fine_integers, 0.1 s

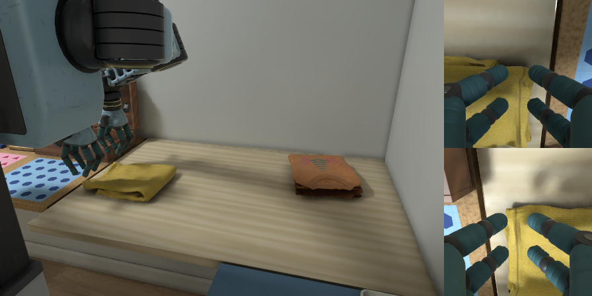R 462 116 76, 0 5 -100, 0 -100 -5, 17, tips 19 -17 131, 19 16 131, -19 17 131, -19 -17 131. L 306 114 76, 1 5 -100, 0 100 5, 18, tips 19 17 131, 19 -17 131, -19 -18 131, -19 18 131. Base. Camera -357 -507 465, 88 28 -38, 30 -95 -2
46163,11571,7585,-30900,34,-65,1733,1857,-1706,13109,1857,1648,13116,-1857,1736,13085,-1857,-1744,13089,30601,11402,7561,14,31326,832,1763,1854,1710,13116,1857,-1674,13086,-1857,-1756,13064,-1857,1757,13051,0,0,0

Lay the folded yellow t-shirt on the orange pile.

45963,10509,7811,-30906,27,-46,2422,1857,-2006,13109,1857,2048,13116,-1857,2036,13085,-1857,-2044,13089,30876,10390,7807,15,31380,692,2354,1854,2010,13116,1857,-1974,13086,-1857,-2056,13064,-1857,2057,13051,1,-10,2
